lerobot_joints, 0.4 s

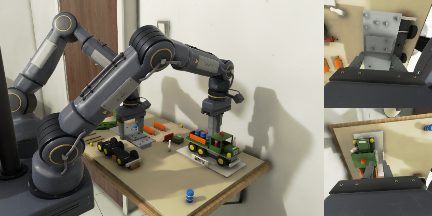R joints 14 37 9 68 -26 75 -90, 561 -339 155, 0 0 -100, -100 0 0, 26. L joints -32 45 10 97 -27 55 -31, 397 -57 90, 0 0 -100, -100 1 0, 79. Torso joints 434. Base. Camera -162 -840 531, 64 69 -33, 74 -67 2
{"right_j1.pos": 13.9, "right_j2.pos": 36.9, "right_j3.pos": 9.1, "right_j4.pos": 67.9, "right_j5.pos": -26.2, "right_j6.pos": 74.5, "right_j7.pos": -89.9, "right_grip.pos": 24, "left_j1.pos": -32.2, "left_j2.pos": 45.1, "left_j3.pos": 9.7, "left_j4.pos": 96.9, "left_j5.pos": -27.2, "left_j6.pos": 55.0, "left_j7.pos": -31.4, "left_grip.pos": 72, "t1.pos": 433.7, "forward.pos": 0.0, "left.pos": 0.0, "turn_left.pos": 0.0}

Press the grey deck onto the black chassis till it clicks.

{"right_j1.pos": 13.9, "right_j2.pos": 36.9, "right_j3.pos": 9.1, "right_j4.pos": 68.0, "right_j5.pos": -26.2, "right_j6.pos": 74.5, "right_j7.pos": -89.9, "right_grip.pos": 24, "left_j1.pos": -34.3, "left_j2.pos": 42.6, "left_j3.pos": 10.1, "left_j4.pos": 100.7, "left_j5.pos": -26.6, "left_j6.pos": 54.4, "left_j7.pos": -28.4, "left_grip.pos": 63, "t1.pos": 433.7, "forward.pos": -0.1, "left.pos": 0.2, "turn_left.pos": 0.0}
